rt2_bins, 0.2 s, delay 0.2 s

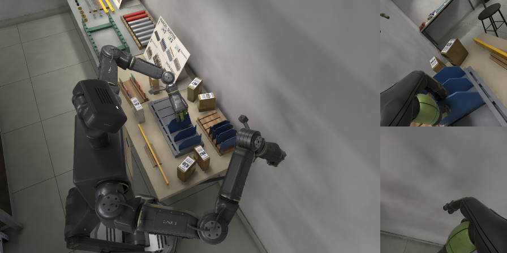R 602 -116 375, 0 0 -100, 100 0 0, 96, tips 15 -12 123, 23 106 124, 6 106 125, -10 40 66, -21 39 60. L 351 332 130, 10 -13 -99, -24 96 -15, 0, tips 15 -39 124, 24 -53 125, 7 -53 125, -10 -43 56, -22 -42 51. Base. Camera 201 -584 1326, 13 58 -81, 98 -21 1

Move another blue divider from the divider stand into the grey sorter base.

0 128 128 128 128 128 128 0 128 128 128 128 128 128 128 128 128 128 128 128 128 128 128 131 127 119 131 142 129 255 128 128 128 128 128 128 128 128 128 128 128 128 128 128 128 128 128 128
